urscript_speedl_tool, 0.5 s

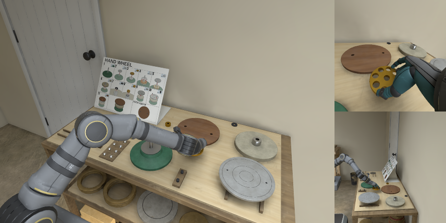R 126 640 692, -22 82 53, 92 0 38, 46, tips 13 2 104, 13 84 102, 5 37 54. Base. Camera 701, 1 55 84, 100 -2 0

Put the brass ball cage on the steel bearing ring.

speedl(in_tool([0.139, -0.154, -0.101, 0.24, 0.00, -0.37]), a=5)
rq_move(158)
set_thumb([0.000, 0.000, 0.000])
set_index([0.000, 0.000, 0.000])
set_middle([0.000, 0.000, 0.000])
set_base([0.000, 0.000, 0.000])
